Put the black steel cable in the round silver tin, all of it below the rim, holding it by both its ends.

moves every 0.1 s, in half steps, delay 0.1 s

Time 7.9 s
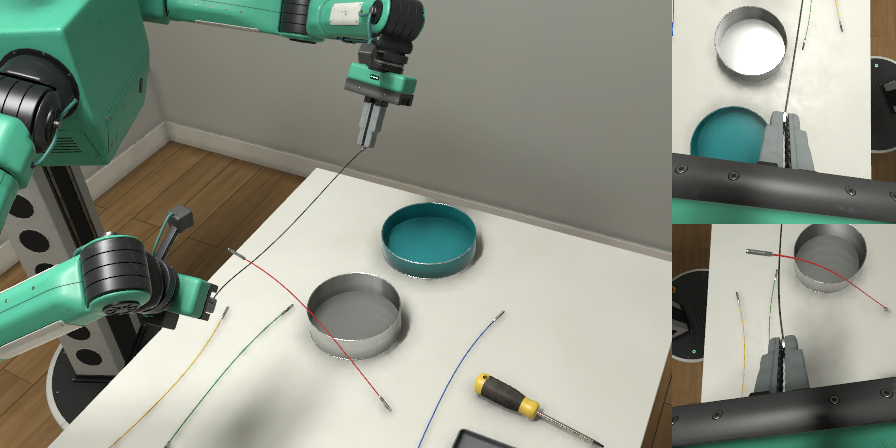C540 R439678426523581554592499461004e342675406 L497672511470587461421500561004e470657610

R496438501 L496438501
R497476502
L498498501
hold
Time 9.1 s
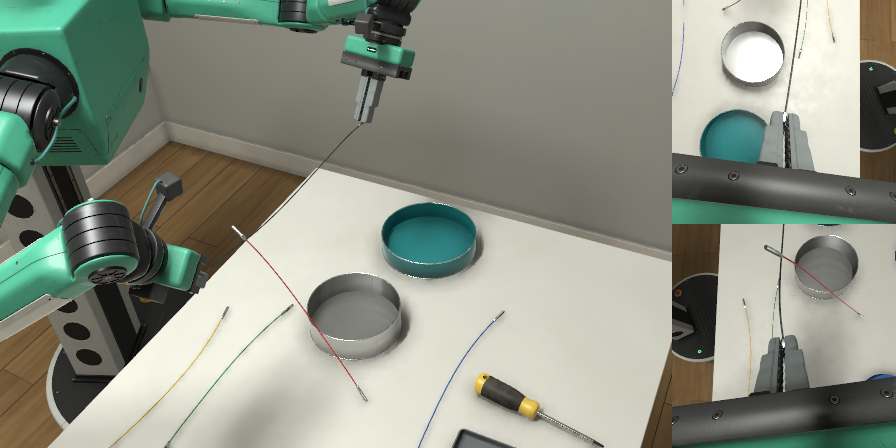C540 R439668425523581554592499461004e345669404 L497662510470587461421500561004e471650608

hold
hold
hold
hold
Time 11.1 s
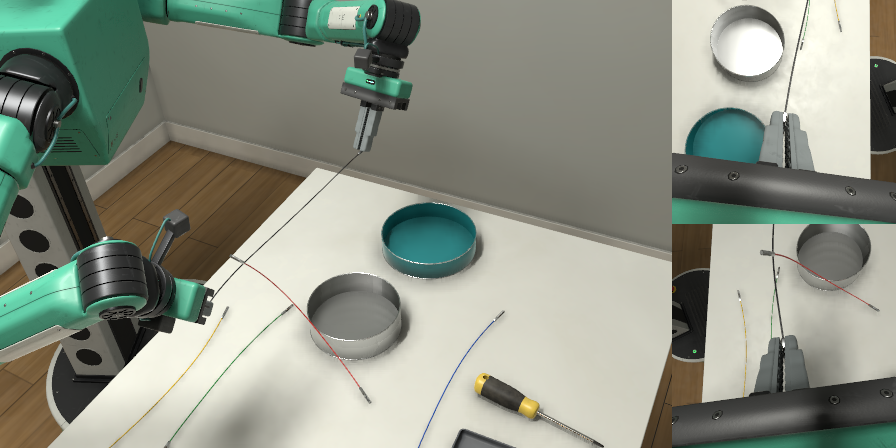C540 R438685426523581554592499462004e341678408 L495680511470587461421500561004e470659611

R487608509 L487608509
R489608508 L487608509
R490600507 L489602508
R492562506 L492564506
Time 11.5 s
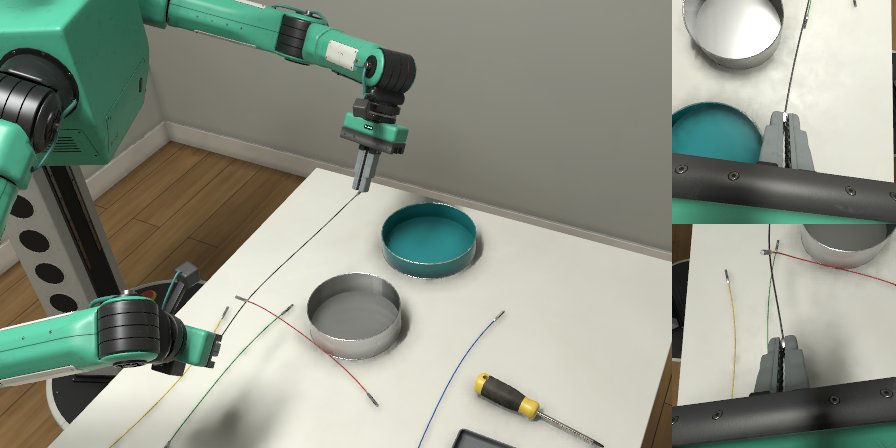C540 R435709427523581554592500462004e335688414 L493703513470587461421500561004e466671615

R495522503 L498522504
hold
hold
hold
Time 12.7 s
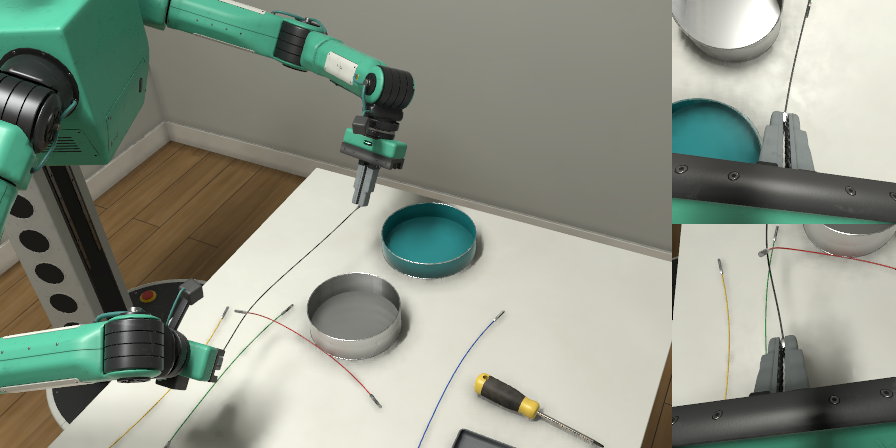C540 R435714428523581554592499461004e333691417 L493709513470587461421500561004e465676616

hold
hold
hold
hold
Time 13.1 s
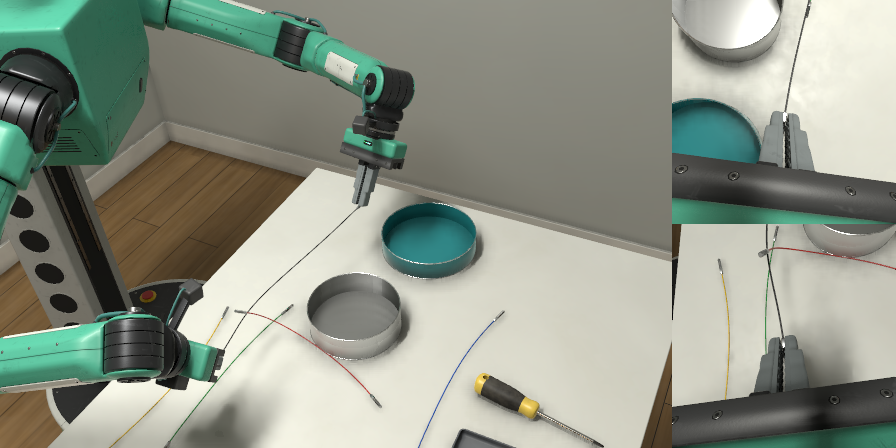C540 R435714428523581554592499461004e333691417 L493709513470587461421500561004e465676616

hold
hold
hold
hold
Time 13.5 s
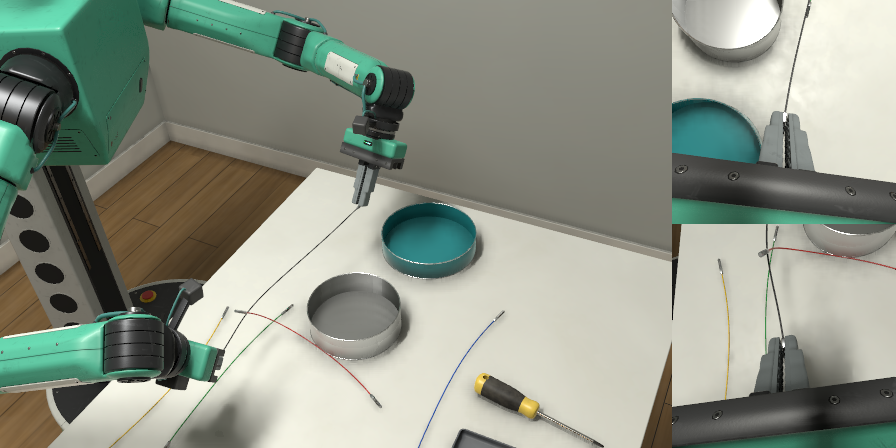C540 R435714428523581554592499461004e333691417 L493709513470587461421500561004e465676616

R493492505492516503500 L492492503508486497500e500502497
R487486506487530509500 L487486502515472494500
R482482510485540513500 L480482502519464492500
R481482511488546514500 L480482502518460495500
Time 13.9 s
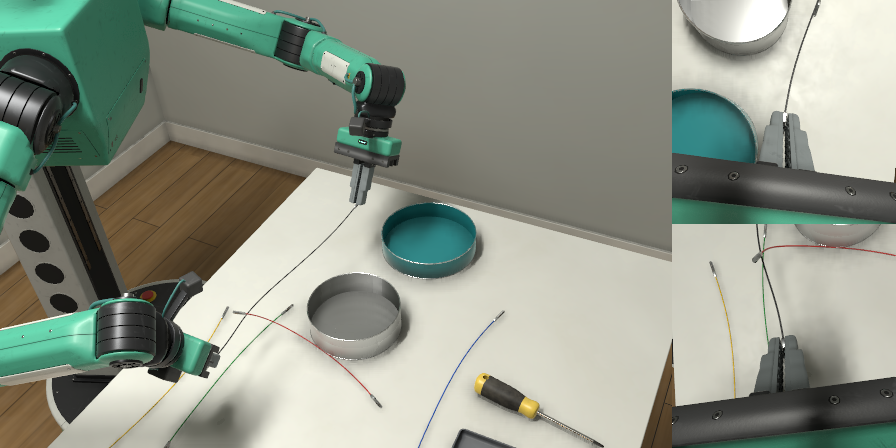C540 R433713428526585545586501449004e331691417 L491707513477590463414499550004e465676617

R482482513494550512500 L478484501516454501500
R484482511500552510500 L476484497509450506500
R488484514504554509500 L474488494504448509500
R487486516509556509500 L473490492500448510500
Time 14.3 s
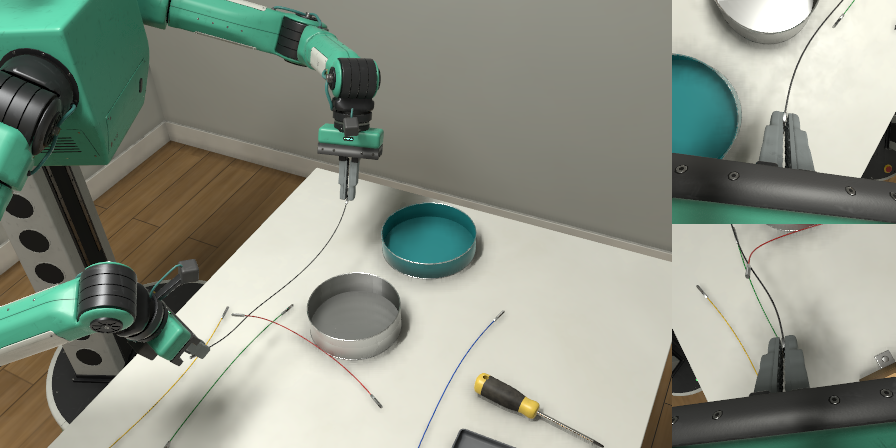C540 R430709430533589531562505421004e325691420 L487704513488593466402494518004e466674618

R489488520510556508500 L472492488498448511500
R492490520512556506500 L471494486496450512500
R495490521513554505500 L470496482496450515500
R497490520518552505500 L472498481494450516500e486530488
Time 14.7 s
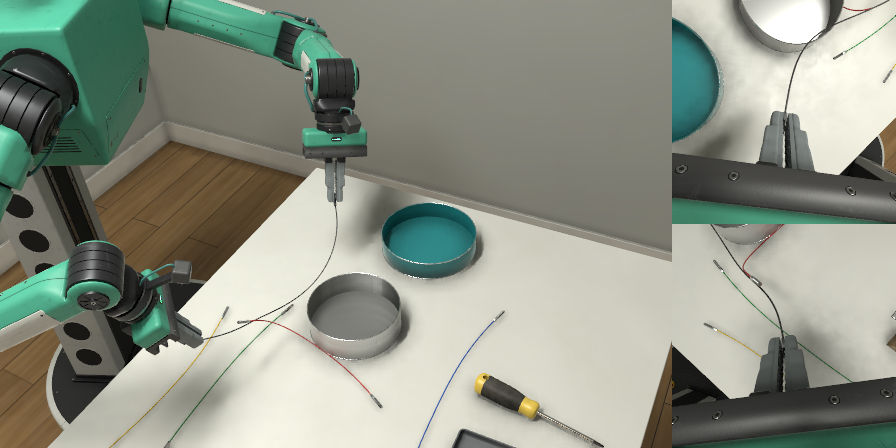C540 R429707434539589523525514404004e322695425 L481703510494592461403486482004e465677619

R501490522520552503500 L471496476493450517500
R503490522521552502500 L472496473491450519500
R508490521522552499500 L474496470490450517500
R511488522520552498500 L474496467489450515500
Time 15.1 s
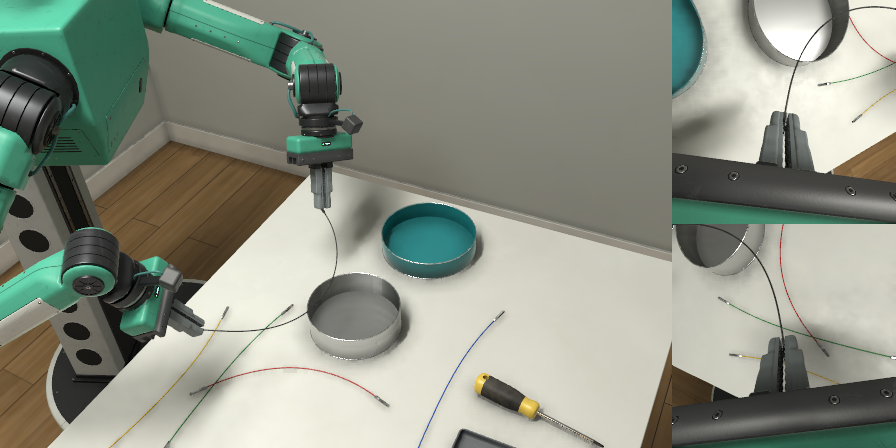C540 R429706438546587519488527405004e322701429 L475703504497589454418472450004e462683617

R512488524518554497500 L473494465488450514500
R513486525518554497500 L471492462488448511500
R517486525516554499500 L472492456491448511500
R521484522514554500500 L473490451492448510500e477522443
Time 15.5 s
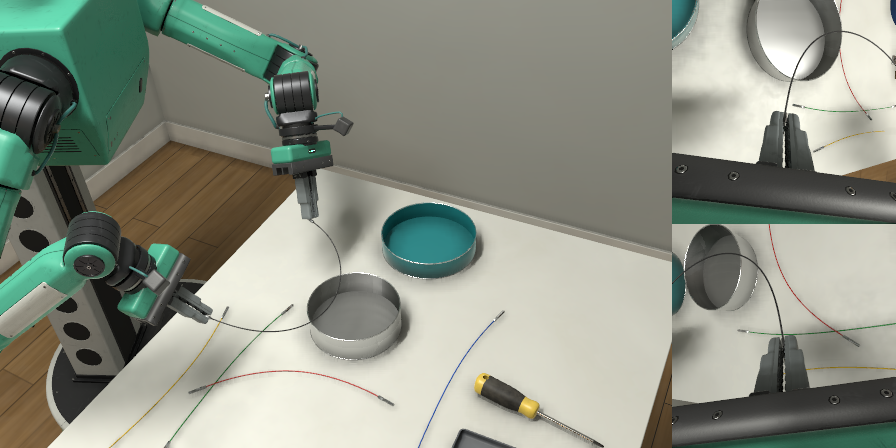C540 R432704443553584511454540421004e324707434 L470702496507585448444460427004e458689613

R525484519516554501500 L478490447494448512500
R530482518517554500500 L481488445496448512500
R534480517518554502500e574508480 L484484443495448513500
R536478514518554502500e569480456 L486482442495448513500e486484424
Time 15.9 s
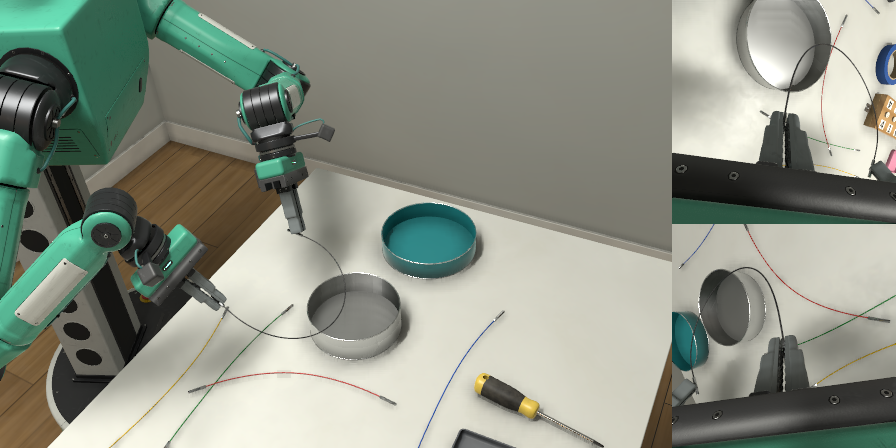C540 R438701446555584499428547449004e334711434 L466700485519584449478453414004e454692600

R537476511518552502500e563454436 L487478440496450515500e501458431
R537476508517550500500e559440431 L490476441496452515500e510438434
R535476505516546501500e557434435 L494476446496458512500e507438441
R531478503513538501500e549434444 L497478453495464511500e502448447
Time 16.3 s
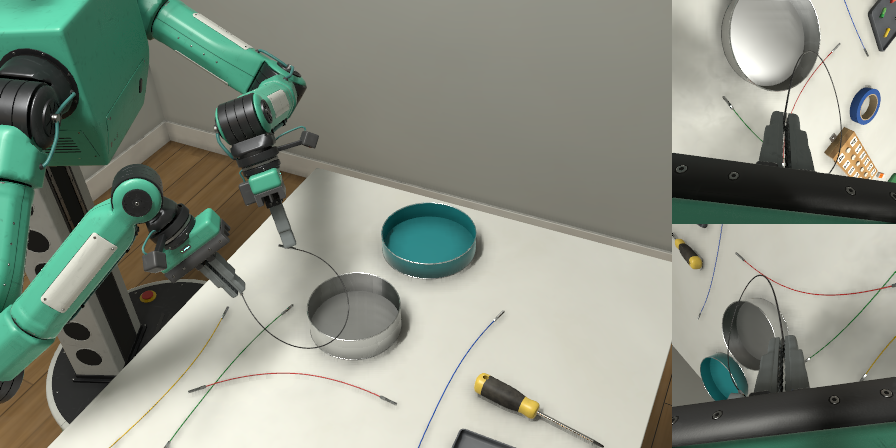C540 R447696448552585489415550485004e348704423 L464696472527585455514450415004e453685585

R518484502509522499500e529458468 L499484474497478507500e499468467
R506492501504508499500 Le501486487
R498496504
hold
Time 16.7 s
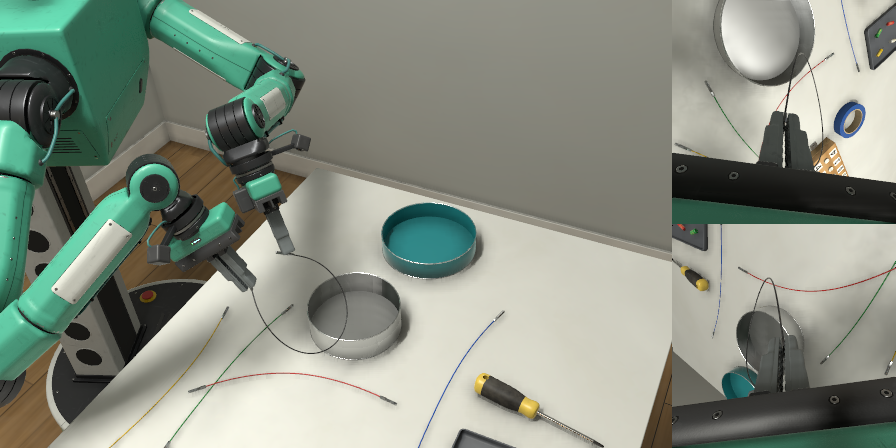C540 R450694447550586486413550500004e354695415 L464694467530586458527450418004e453678578

L498498501
hold
R498498501
hold
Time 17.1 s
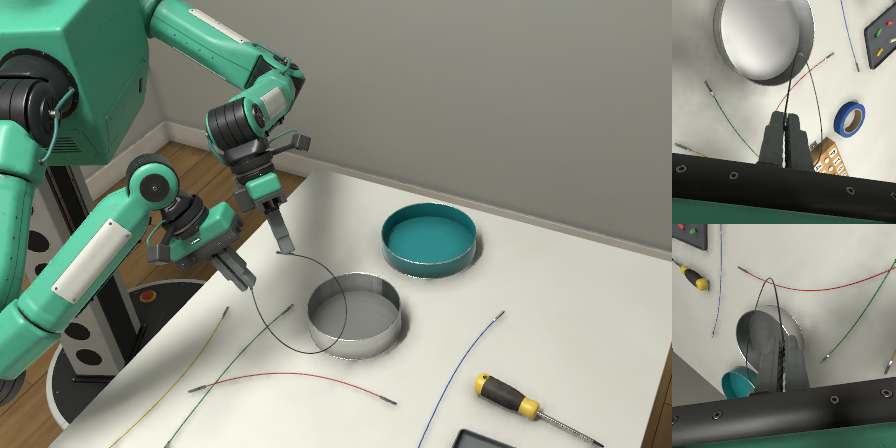C540 R450694448550586486413550500004e354695415 L464694467529586457527450418004e453678578

hold
hold
hold
hold
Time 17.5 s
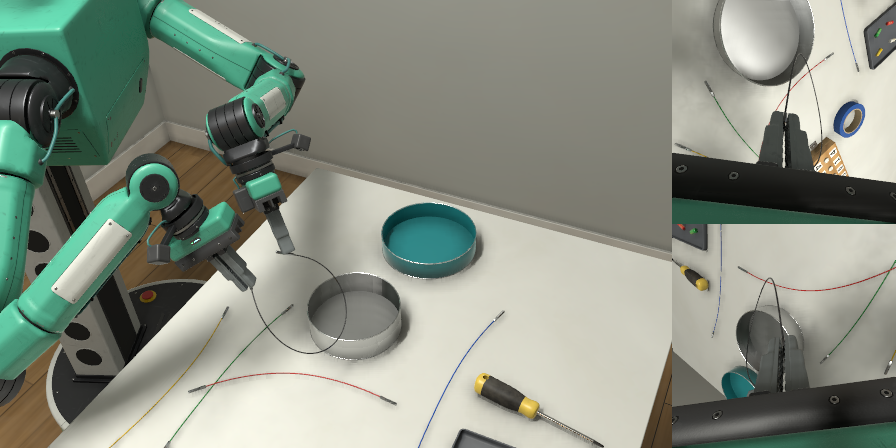C540 R450694448550586486413550499004e354695415 L464694467529586457527450418004e453678578

Le516472506
L498496501e531444513
Le535428515
L498496501498500501500e531426513
